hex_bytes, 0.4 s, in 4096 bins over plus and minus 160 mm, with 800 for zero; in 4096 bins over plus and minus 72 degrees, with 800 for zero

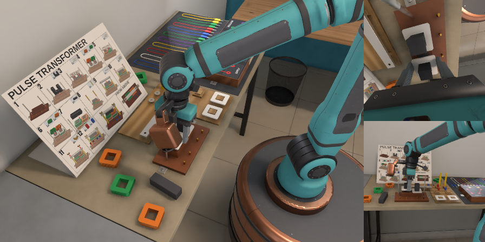R -23 667 610, -3 100 -6, 90 0 -43, 57. Camera 726, 0 70 71, 100 0 0

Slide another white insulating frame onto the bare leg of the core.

80780186680080080092E
